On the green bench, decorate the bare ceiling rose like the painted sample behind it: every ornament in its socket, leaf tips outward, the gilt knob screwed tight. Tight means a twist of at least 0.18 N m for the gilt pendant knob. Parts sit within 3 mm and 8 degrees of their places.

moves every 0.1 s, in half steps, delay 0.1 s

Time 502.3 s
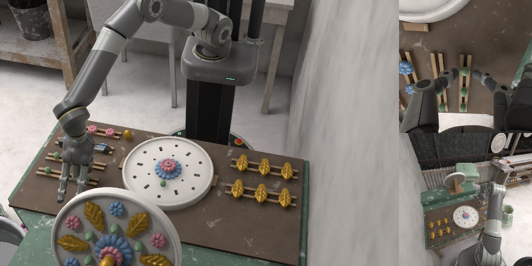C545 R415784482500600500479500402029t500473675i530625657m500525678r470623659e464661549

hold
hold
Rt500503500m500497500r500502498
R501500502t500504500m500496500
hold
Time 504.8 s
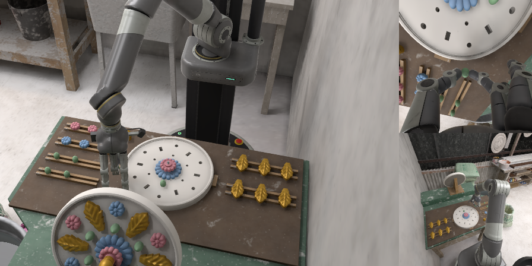C545 R449774487499600499520500402014t500480676i530599675m500517677r470599675e479642558

R608502514502462499500
R581502511502470499500
R547510506501482497500
R519516501501494497500
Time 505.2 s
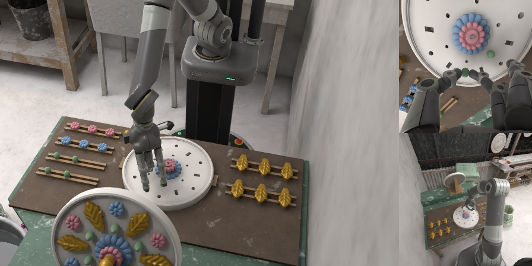C545 R467775489499600500542500409014t500480676i530598675m500517677r470598675e485638559

R504512500
hold
hold
hold
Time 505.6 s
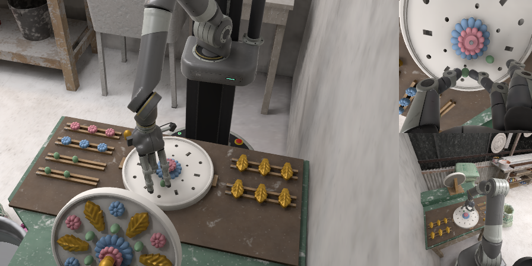C545 R468776489500600500543500410014t500480676i530598675m500517677r470598675e485639558

R500508500
R501516502
R499522503
R498522501
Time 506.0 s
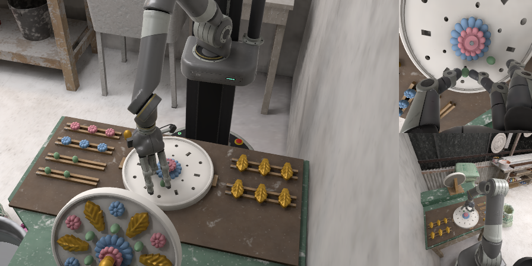C545 R468780490500600500542500409014t500480676i530598676m500517677r470598675e484640557

R500518500
R502514499
hold
hold
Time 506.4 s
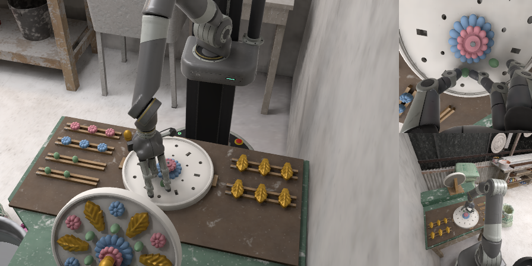C545 R468783489500600500543500410014t500480676i530598676m500517677r470598675e483641555

hold
hold
R500504500t500507498i500499500m500490497r500499500
R500506500t500502499m500497499
R500504500t500499500i500501500m500501500r500501500
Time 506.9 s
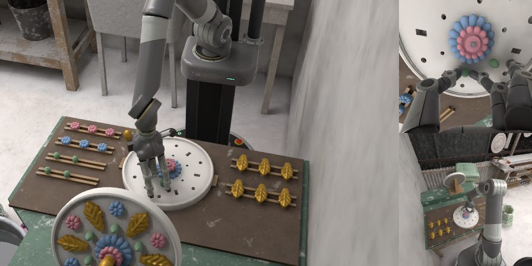C545 R468783489500600500542500409015t500480676i530596676m500518678r470597676e483642555

Rt500498500i500501500m500502500r500501500
Rt500497500m500503500
R500498500t500496500m500504500
R500484500t500494500i500513492m500505500r500513492
R498468501t500496500i500520487r500519488
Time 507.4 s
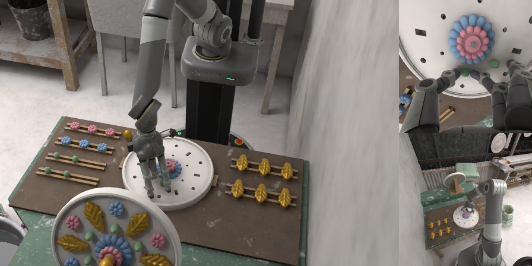C545 R468783489500600500543500409022t500476676i530598675m500522678r470598675e483641556

R492458502500502500500i500520487m500503500r500520487
R480458504500506500500t500499500i500515489r500514489
R447474511500514500500i500508493r500509493
R414492517500524500500i500504496r500504496
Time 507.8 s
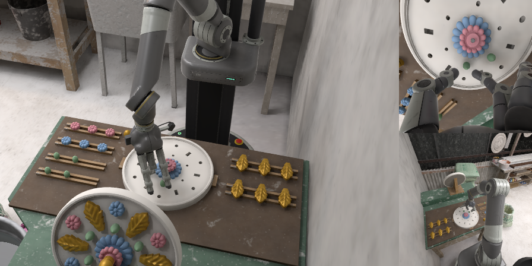C545 R464774490500600500539500408029t500473676i530621660m500525678r470620662e484638561

R389500522502532499500i500504496r500503497
R375500525500536500500i500505496r500505496
R369502528500536500500r500503497
R370502529500536500500i500505496e446530509
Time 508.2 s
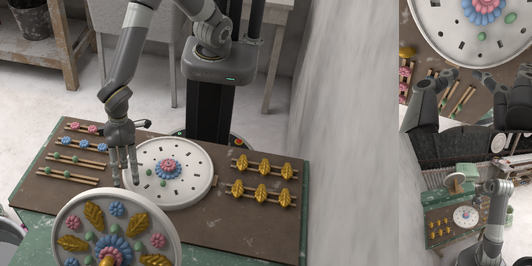C545 R439774495500600500515500401029t500473676i530622659m500525678r470620661e474642562

R371500527500536500500i500502498r500505496
R375500525499534503500r500503497
R393500521499530503500
R420502516500524500500i500502498r500505496
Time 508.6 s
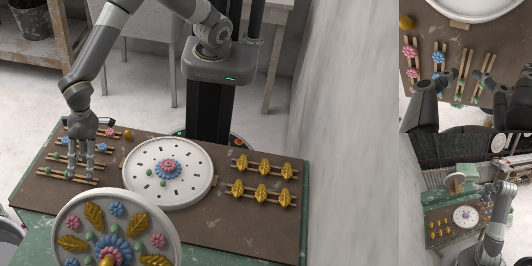C545 R408774502501600500485500401029t500473676i530623659m500525678r470619662e463650563

R453508510500514500500r500505496
R481516503
R496510500499500503500r500504496
Rr500502498
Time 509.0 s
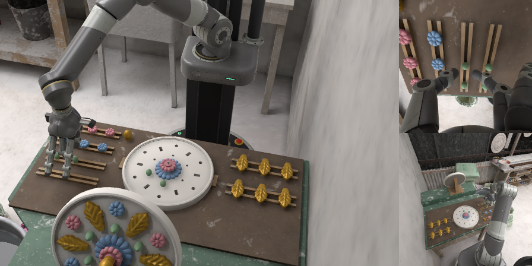C545 R401776503501600500479500402029t500473676i530623659m500525678r470623658e460654563

R501500502
hold
R500502500
R502510499
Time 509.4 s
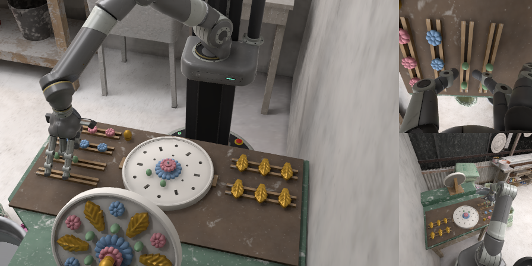C545 R401776504500600500479500402029t500473676i530623659m500525678r470625657e460654563

R502522499
R502530499
R502532499
R500526500
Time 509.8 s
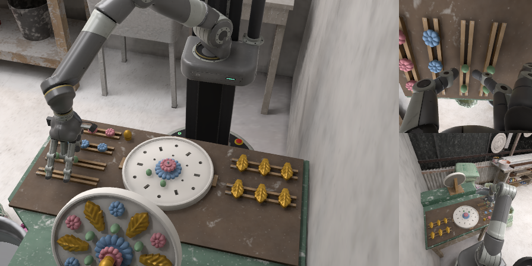C545 R402782503500600500479500402029t500473676i530623659m500525678r470625657e458656561

R500518500
R500508500
hold
R500500500
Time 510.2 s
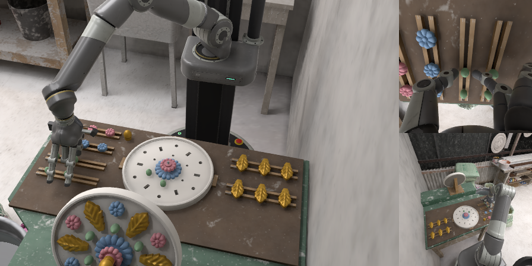C545 R402785503500600500479500402029t500473676i530623659m500525678r470625657e458658560

hold
Rt500504500i500502498m500496500
Rt500505500m500495500
Rt500505500
Rt500505500m500495500
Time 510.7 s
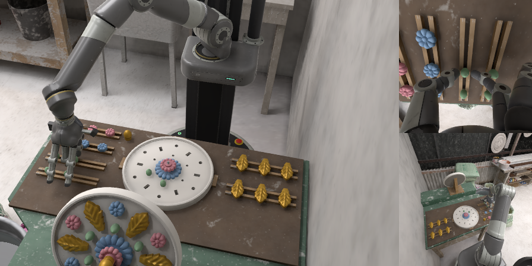C545 R402785503500600500479500402020t500477676i530622660m500521678r470625657e458658560

Rt500505500m500495500
Rt500502500m500495500
Rm500498499
Rt500505498i500501499m500493497r500497503
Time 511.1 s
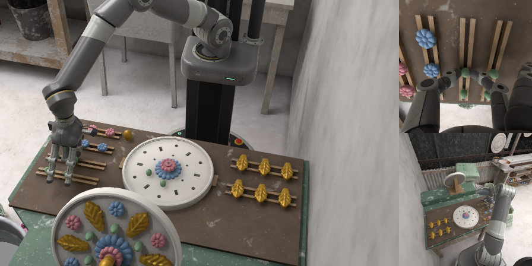C545 R402785503500600500479500402017t500478676i530622660m500519678r470625657e458658561

Rt500509497i500497503m500488495r500493506
Rt500510496i500493506m500486495
Rt500510496i500491507m500486495r500492506
Rt500510496i500492506r500492506
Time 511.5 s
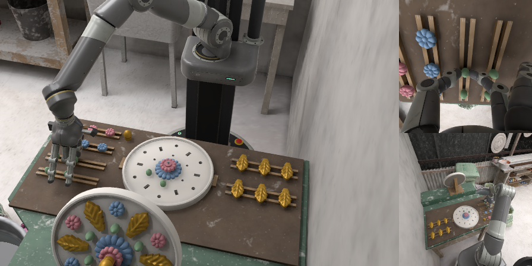C545 R402785503500600500479500402014t500480676i530616665m500518678r470617663e458658560

R500496500i500494505r500492506
R500482500i500495503r500492505
R503466501r500492505
R510452501500502500500r500492505
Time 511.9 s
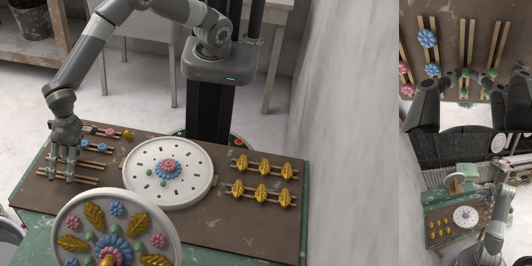C545 R402780503500600500479500402014t500480676i530604673m500518678r470606671e459655561

R523448501r500492505
R558466503500504500500
R593490504502504499500
R618500504502506499500
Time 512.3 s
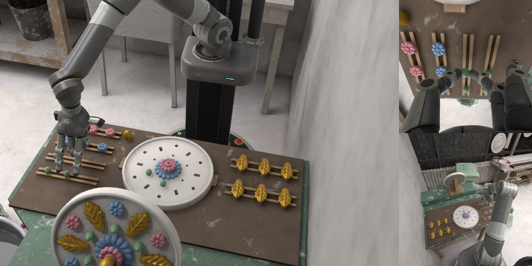C545 R418774504500600500476500403014t500480676i530602674m500518678r470600675e467646564

R631500506500508500500
R636498508500508500500
R635498506502506499500
R633500505502506499500
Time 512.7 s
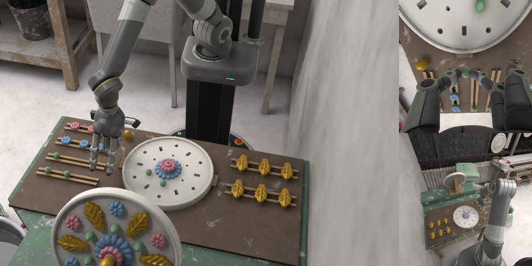C545 R444774505499600500471499404014t500480676i530602674m500518678r470600675e483636565

R629500507501506497500e554472512
R610500506501506497500e541478509
R584502504e533486502
R548512501502502499500e516496496
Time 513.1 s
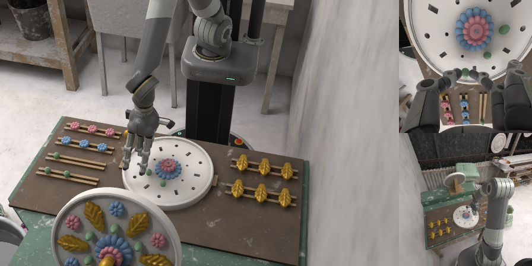C545 R470774506499600500467500406014t500480676i530602674m500518678r470600675e494630567

R521518500
R505512502
R500502500499500498500
hold
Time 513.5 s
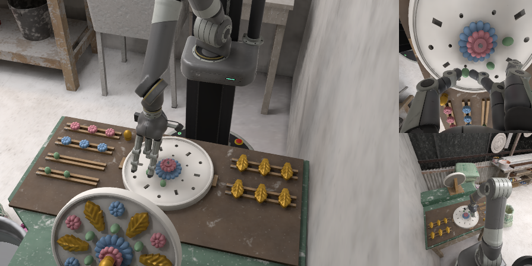C545 R472776506500600500467500406014t500480676i530602674m500518678r470600675e494631565

hold
R500508500
R500516500
R500522500
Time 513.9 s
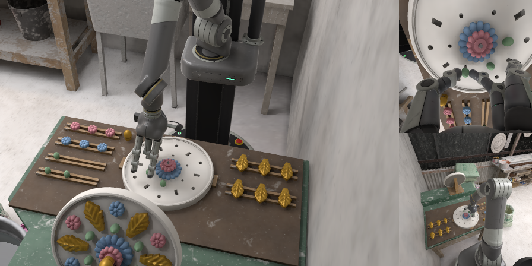C545 R471779506500600500467500406014t500480676i530602674m500518678r470600675e493632564

R499524498
R500520500
R500512500
R500506500
